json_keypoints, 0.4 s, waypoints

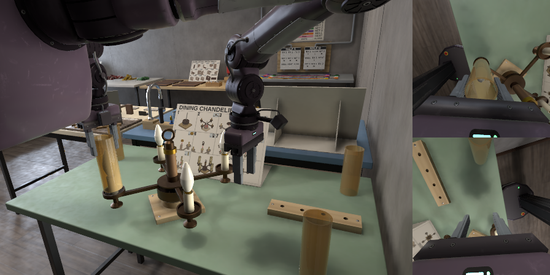R 365 -320 996, -1 0 -100, -97 24 1, 53. L 355 95 1026, 1 -1 -100, 93 -36 1, 57. Base. Camera -231 -474 1308, 87 37 -33, 37 -93 -5
{"right": {"points": [366.2, -320.2, 1115.7, 401.0, -329.2, 995.5, 330.0, -311.5, 995.9]}, "left": {"points": [353.4, 95.5, 1146.5, 390.6, 80.9, 1026.9, 318.5, 108.3, 1026.1]}, "base": [0.0, 0.0, 0.000]}

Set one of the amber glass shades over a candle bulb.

{"right": {"points": [366.2, -320.5, 1115.6, 401.0, -329.6, 995.4, 330.0, -311.9, 995.7]}, "left": {"points": [352.9, 93.6, 1140.9, 386.3, 81.3, 1021.0, 320.9, 107.0, 1020.7]}, "base": [0.9, 0.2, 0.000]}
